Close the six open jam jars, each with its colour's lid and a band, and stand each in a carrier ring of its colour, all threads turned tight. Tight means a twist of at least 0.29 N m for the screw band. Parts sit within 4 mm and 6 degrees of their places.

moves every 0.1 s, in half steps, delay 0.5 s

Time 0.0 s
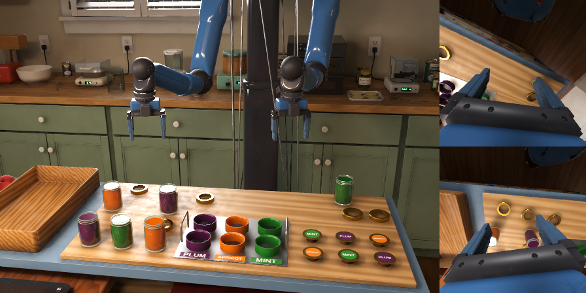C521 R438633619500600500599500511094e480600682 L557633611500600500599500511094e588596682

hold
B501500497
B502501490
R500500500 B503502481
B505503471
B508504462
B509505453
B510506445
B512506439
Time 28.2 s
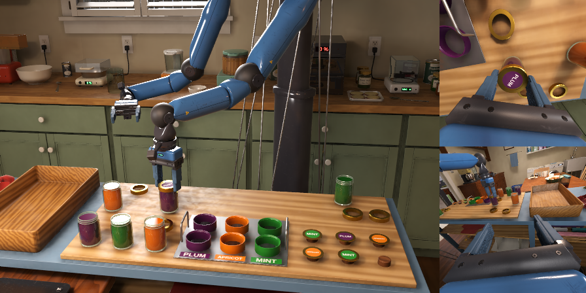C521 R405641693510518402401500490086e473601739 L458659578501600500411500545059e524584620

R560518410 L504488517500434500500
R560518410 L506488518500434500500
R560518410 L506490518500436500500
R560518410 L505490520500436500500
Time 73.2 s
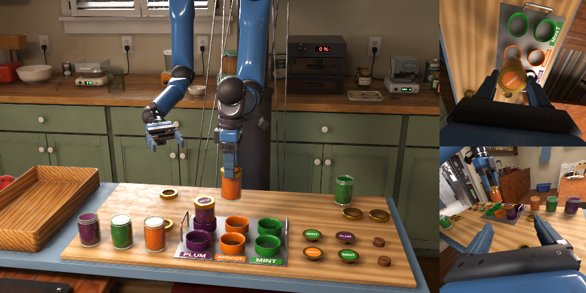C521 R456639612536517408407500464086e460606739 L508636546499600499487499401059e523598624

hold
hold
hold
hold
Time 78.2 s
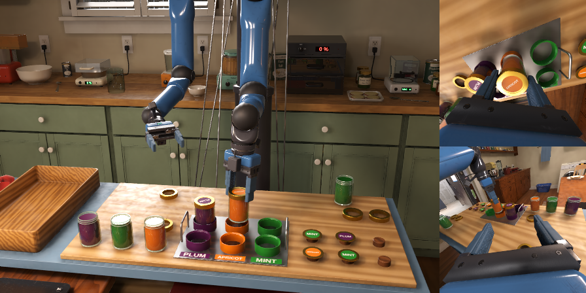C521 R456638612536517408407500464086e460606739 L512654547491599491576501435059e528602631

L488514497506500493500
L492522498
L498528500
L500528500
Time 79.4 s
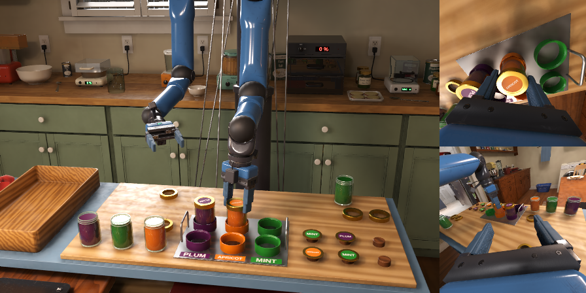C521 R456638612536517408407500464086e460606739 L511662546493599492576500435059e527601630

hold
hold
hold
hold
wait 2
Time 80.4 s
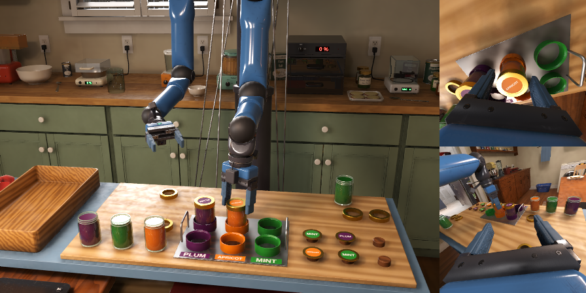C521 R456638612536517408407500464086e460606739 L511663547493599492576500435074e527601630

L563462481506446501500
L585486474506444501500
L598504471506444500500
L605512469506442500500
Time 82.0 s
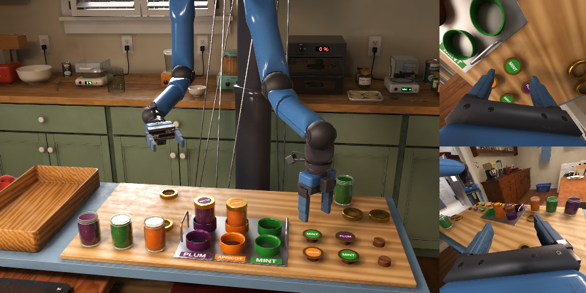C521 R456638612536517408407500464086e460606739 L563663532499600500581501559074e544589608

hold
hold
hold
hold
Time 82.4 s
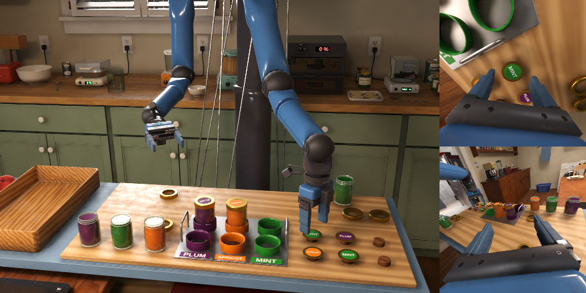C521 R456638612536517408407500464086e460606739 L563670532500600500572500570074e545587606

L495514503
L493530504500500498500
L495532503
L500526500
L500514500
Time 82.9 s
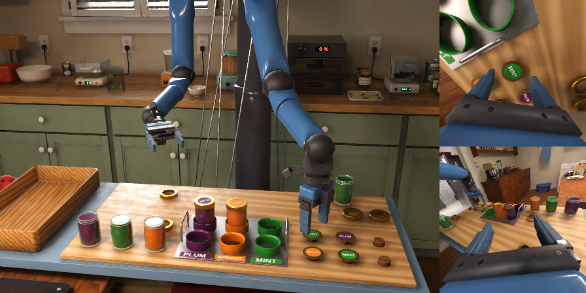C521 R456638612536517408407500464086e460606739 L563670532499600500572500570074e545587606

L500502500
hold
hold
L500500500498500500460
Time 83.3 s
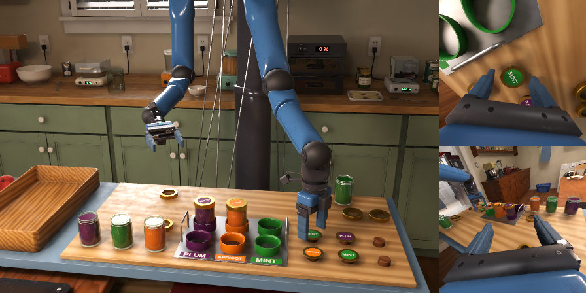C521 R456638612536517408407500464086e460606739 L562676532500600500572500570074e545586604

L500500500498500500460
L500500500500500500460
hold
L500498500500500500460
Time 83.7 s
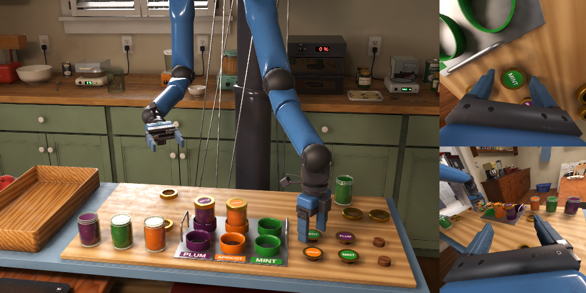C521 R456638612536517408407500464086e460606739 L562677532500600500572500570074e545585603

L500498500500500500460
L500500500500500500490
L500500500500500500490
L503484505500502500490
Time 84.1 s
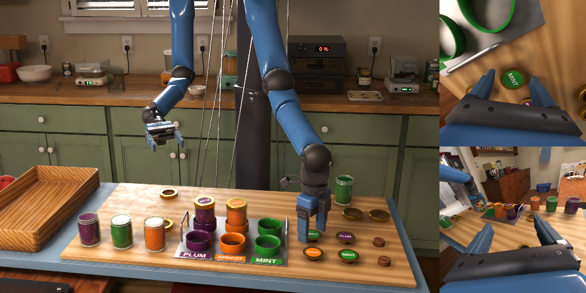C521 R456638612536517408407500464086e460606739 L562677532500600500572500570066e545585603

L508458510
L520442528500504500500
R500498502 L534440552
L548452572502504500500
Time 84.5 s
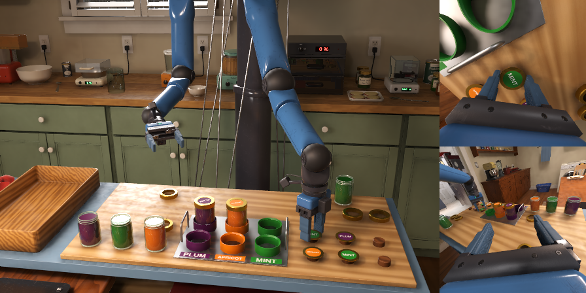C521 R456638612536517408407500464086e460606739 L562677532500600500572500570052e545585603

L554466580502506500500
L556474582
L558476583500504500500
L558478583500506500500
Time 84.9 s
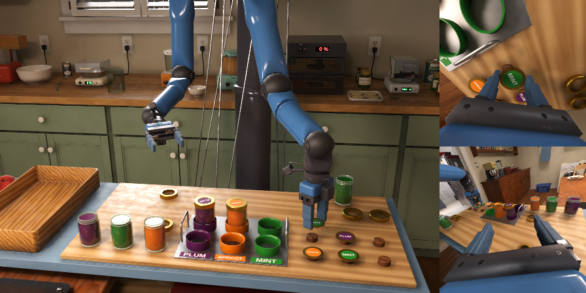C521 R456639612536517408407500464086e460606739 L565667536501600499573500568052e544590610

L558478583
L558478583502504500500
L558478583502504500500
L553482575502504499500
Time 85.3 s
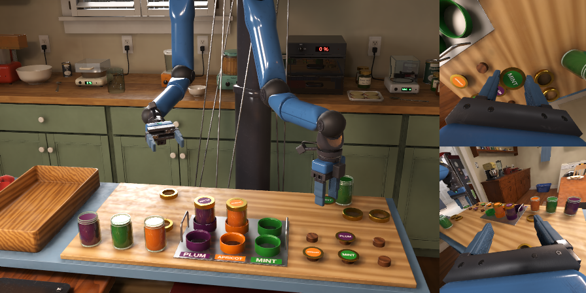C521 R456638612536517408407500464086e460606739 L577660554500600499576501566052e545598626

L545486565502504499500
L536492552
L528500538500502500500
L517504523
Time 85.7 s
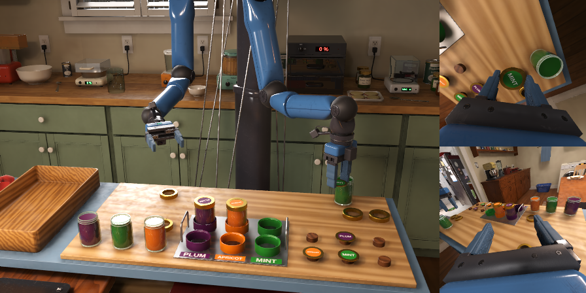C521 R456638612536517408407500464086e460606739 L589654572499600499578501563052e545602637

L506506510
L501504502
hold
hold
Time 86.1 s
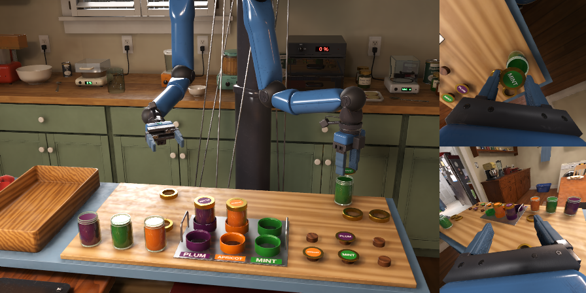C521 R456638612536517408407500464086e460606739 L598652585500600499579501561052e545604644

hold
hold
hold
hold
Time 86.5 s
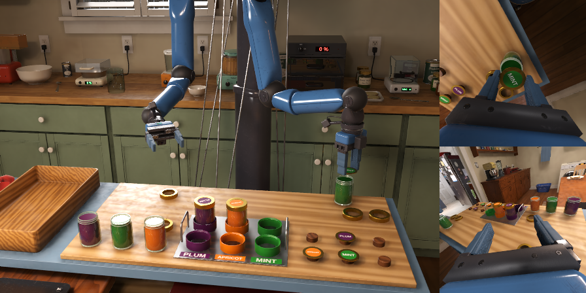C521 R456638612536517408407500464086e460606739 L600653587500600499580501561052e545604645

hold
L500500500
hold
hold
L493514502502502500500
L486526505
L488528505
L495524503
L498514500
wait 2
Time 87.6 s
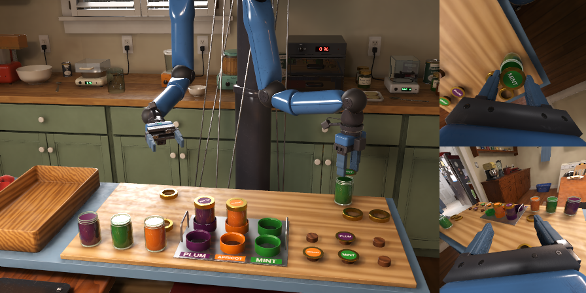C521 R456638612536517408407500464086e460606739 L599655587499600500580500560052e545604645

L500502500500500500500
L500502500500500500526
hold
hold
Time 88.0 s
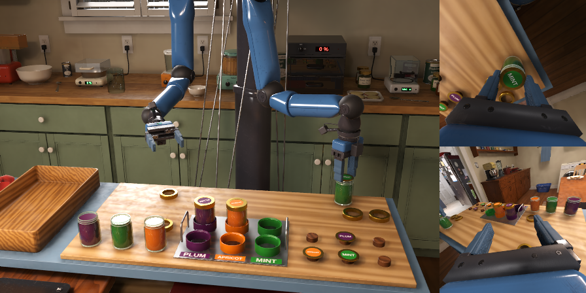C521 R456638612536517408407500464086e460606739 L598659588500600500580500560052e544604646

hold
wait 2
L499496498500496500500
L501482480500478500500
L505468456500460500500
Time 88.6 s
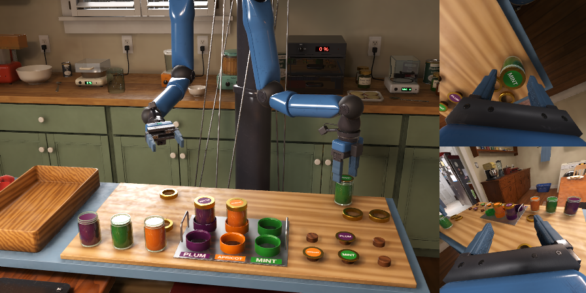C521 R456638612536517408407500464086e460606739 L598659588500600500580500560072e544604646

L507468432500446500500
L507478417500440500500
L507490415500436500500
L507508423500436500500
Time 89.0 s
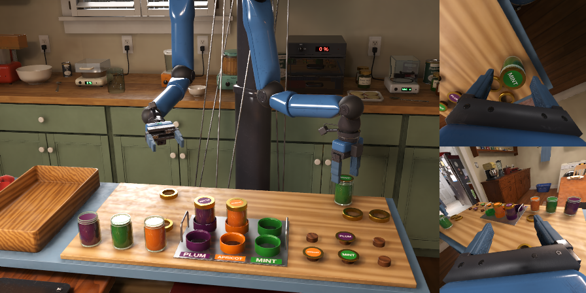C521 R456638612536517408407500464086e460606739 L598659587500600500579500561078e544604646

L505538454498440500500
L501564486498444500500
L500568502498452500500
L499558504498460500500
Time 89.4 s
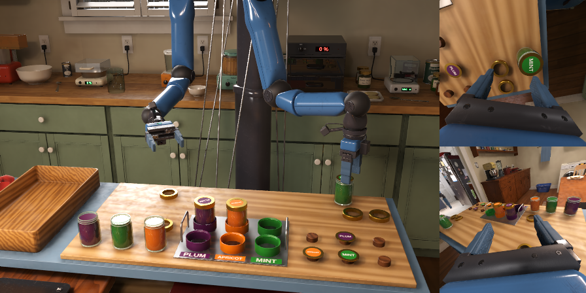C521 R456638612536517408407500464086e460606739 L599653574500600500551500586078e550601636

L500544502498470500500
L500532500500478500500
L500518500500488500500
hold
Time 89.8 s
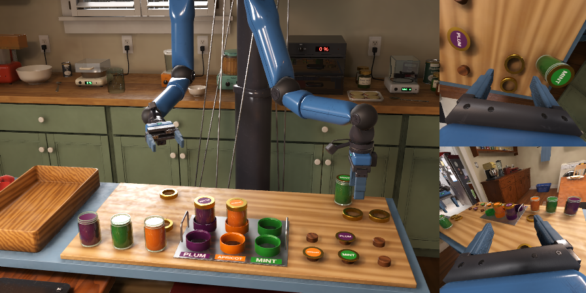C521 R456638612536517408407500464086e460606739 L600661563500600501507499600078e554597628

hold
hold
hold
hold
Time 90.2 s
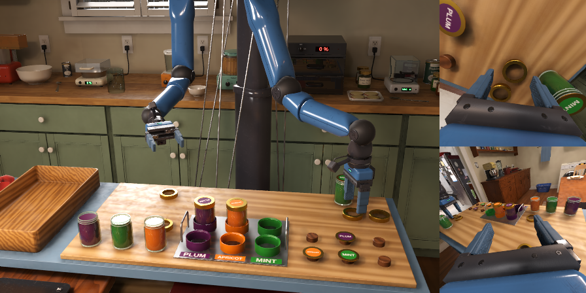C521 R456638612536517408407500464086e460606739 L600671563500600501482499598078e555597627

L499516506
L496532509500498500500
L496534507
L498526501
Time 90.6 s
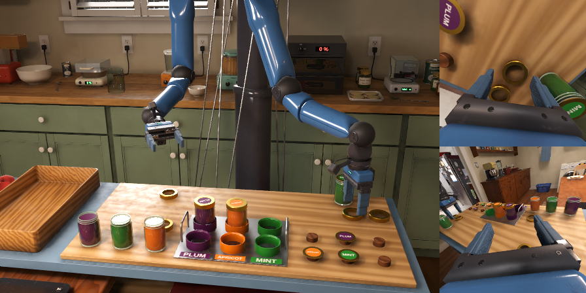C521 R456638612536517408407500464086e460606739 L600672563500600500481500598078e555597627

L500514500
hold
hold
hold
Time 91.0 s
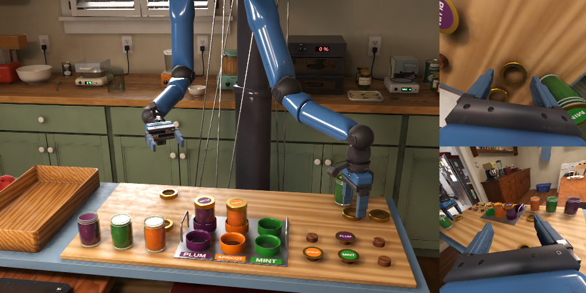C521 R456638612536517408407500464086e460606739 L599676564500600500480500598078e555597627

L500498502500500500460
L500498500500500500460
L500500500500500500460
L500500500500500500460
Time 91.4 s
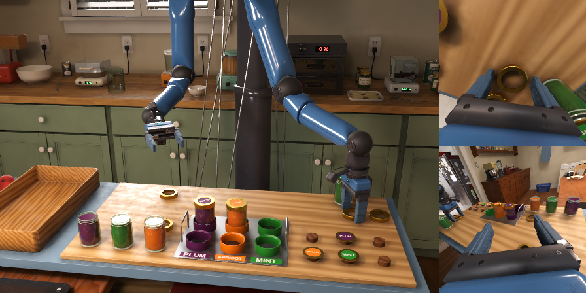C521 R456638612536517408407500464086e460606739 L599679564500600500480500598078e555596626

L500500500500500500490
L500500500500500500490
L500496500500496500490
L500472500500476500500
L500444500500454500500
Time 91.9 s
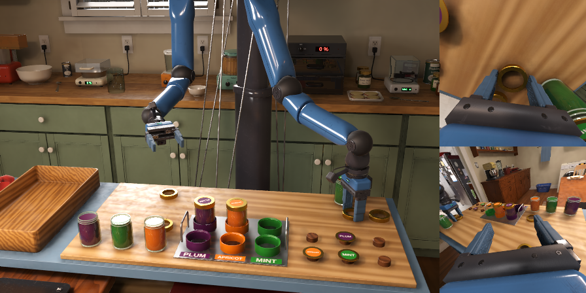C521 R456638612536517408407500464086e460606739 L599679564500600500480500598060e555596626

L500430502500440500500
L499424504500434502500
L499422510500434502500
L499428520500434500500
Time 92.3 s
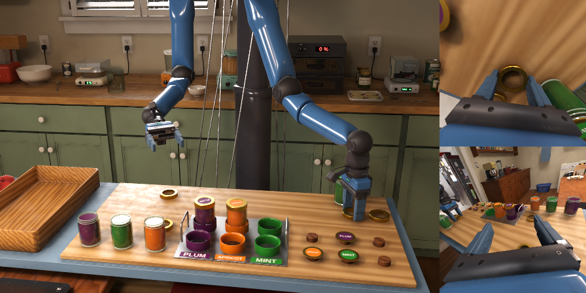C521 R456638612536517408407500464086e460606739 L599678564500600500476500597059e555596626

L497440536502432500500
L497452553501434502500
L496472563500436502500
L495492567502440500500
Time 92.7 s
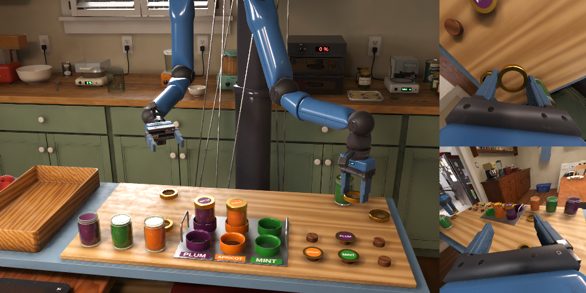C521 R456638612536517408407500464086e460606739 L599662565500600499435501576059e553598629

L497502561502448500500
L498506549500458500500
L497510534500470500500
L499512520502478500500
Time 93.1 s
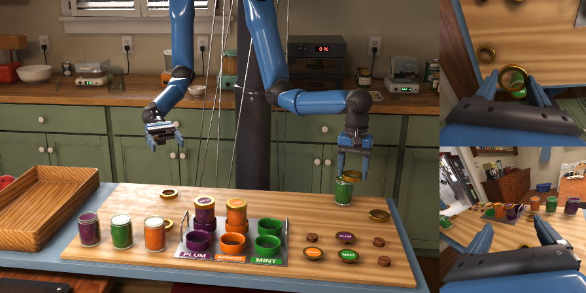C521 R456638612536517408407500464086e460606739 L599650574500600499407500535059e550601635

L502510509
L501508502500498500500
hold
hold
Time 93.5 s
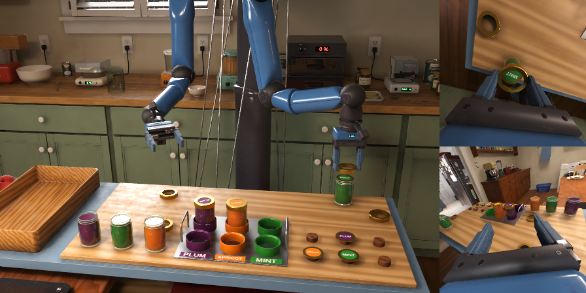C521 R456638612536517408407500464086e460606739 L598650586500600499400500499059e545604644

hold
hold
hold
L500500500
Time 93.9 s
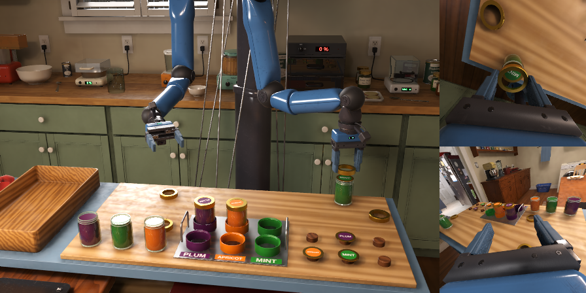C521 R456638612536517408407500464086e460606739 L598653588500600500400500492059e544604646

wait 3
L500516500500498500500
L498530500
L498532500
L500526500
L500516500
hold
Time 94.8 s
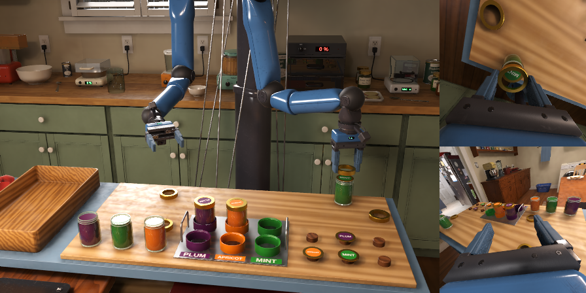C521 R456638612536517408407500464086e460606739 L598653588500600500400500492059e544604646

hold
L500502500500520500500
L500504500500554500500
L500504500500576500500
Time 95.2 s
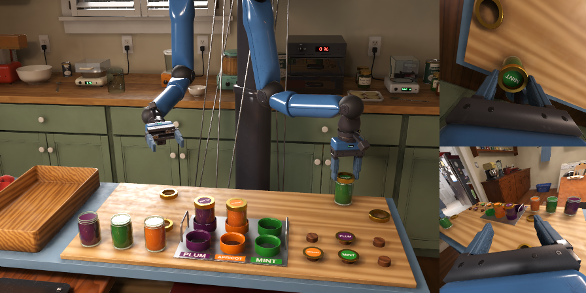C521 R456638612536517408407500464086e460606739 L598660588500600500400500491059e544604646

L500504500500582500500
L500504500500584500500
L500502500500586500500
L500504500500586500500
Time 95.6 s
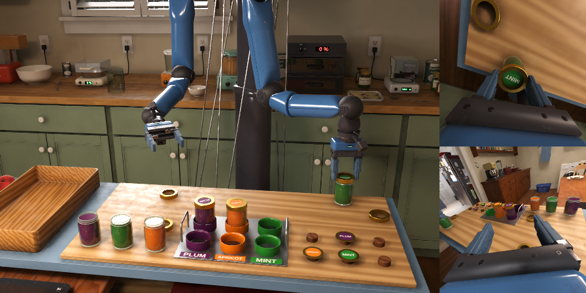C521 R456638612536517408407500464086e460606739 L598660588500600500400500503059e544604646

L500504502500584500500
L500504502500584500500
L500504500500584500500
L500504500500584498500
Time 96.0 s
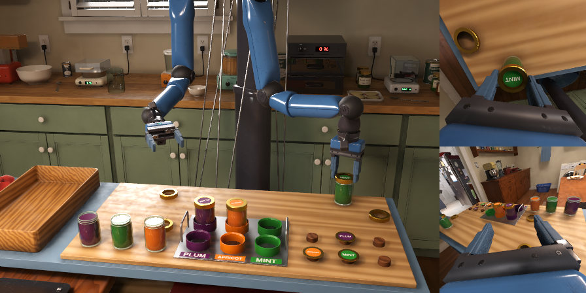C521 R456638612536517408407500464086e460606739 L598660588500600500421500561059e544604646

L500504502500586498500
L500504502500586500500
L500502502500584500500
L500502502500584500500
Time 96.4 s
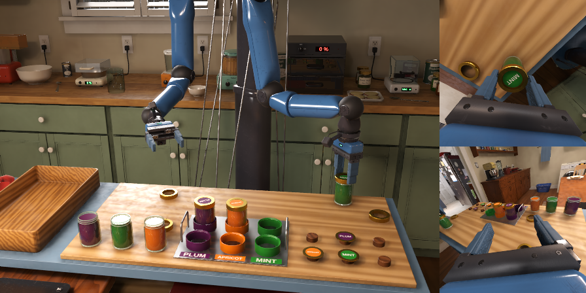C521 R456638612536517408407500464086e460606739 L598660588500600500473500596059e544604646

L500504500500584500500
L502504500500584500500
L502504500500584500500
L502504500500584500500
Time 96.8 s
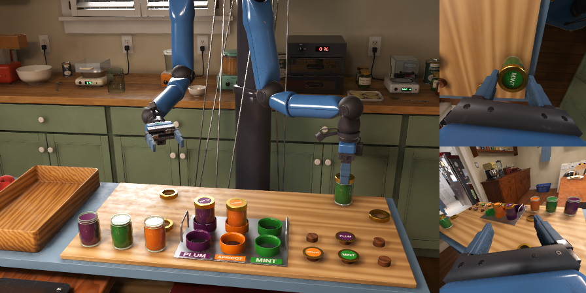C521 R456638612536517408407500464086e460606739 L598660588500600500536500593059e544604646

L502504499500584498500
L502504499500584498500
L502504499500584500500
L500504500500584500500
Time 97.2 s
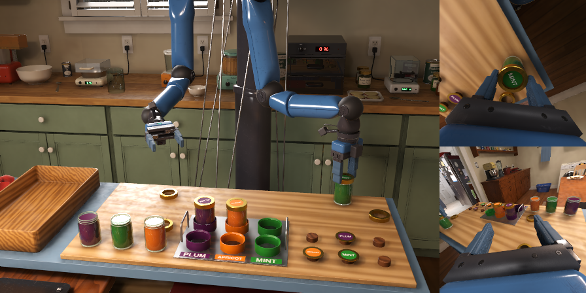C521 R456638612536517408407500464086e460606739 L597660588500600500585500553059e544604646

L500504500500584500500
L500504500500584500500
L500504500500584500500
L500504500500584500500
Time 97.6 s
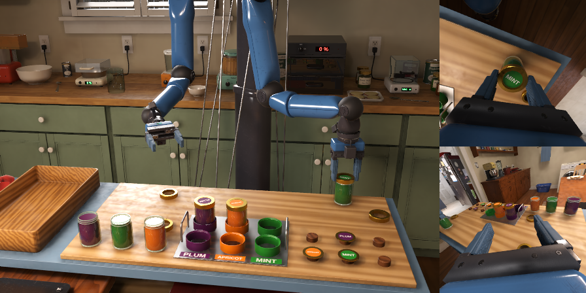C521 R456638612536517408407500464086e460606739 L598660588500600500600500492059e544604646

L502504500500584500500
L502504500500584500500
L500504500500584498500
L500502500499584498500
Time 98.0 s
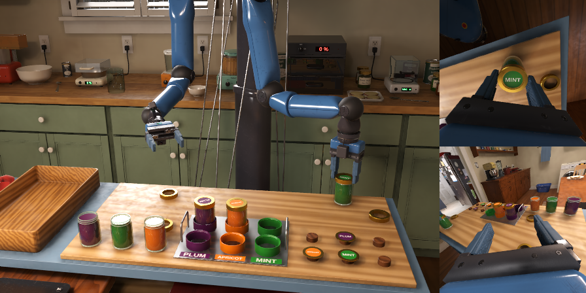C521 R456638612536517408407500464086e460606739 L597660588500600500575500434059e544604646

L500502500500584500500
L502504500500584500500
L502504500500584500500
L500504498500558500500
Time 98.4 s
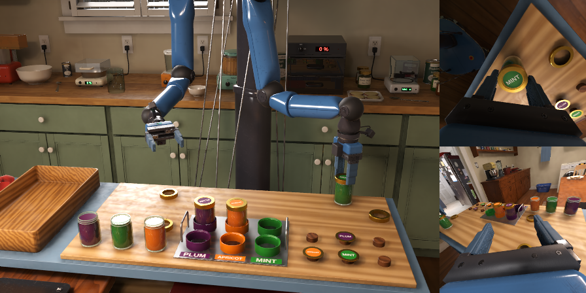C521 R456638612536517408407500464086e460606739 L597660588500600500520500402059e544604646

L500504498500524500500
hold
hold
L476484496500488500500
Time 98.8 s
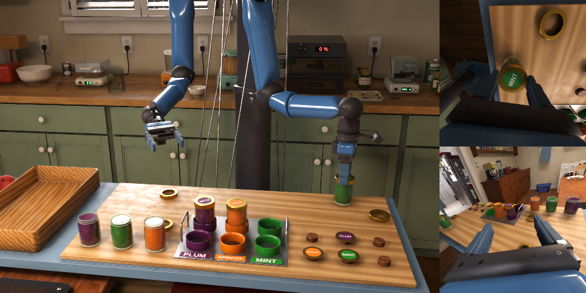C521 R456638612536517408407500464086e460606739 L598661588500600500457500410059e543604646

L450468494500476500500
L428468490500470500500
L410476490500468500500
L403484490498466500500
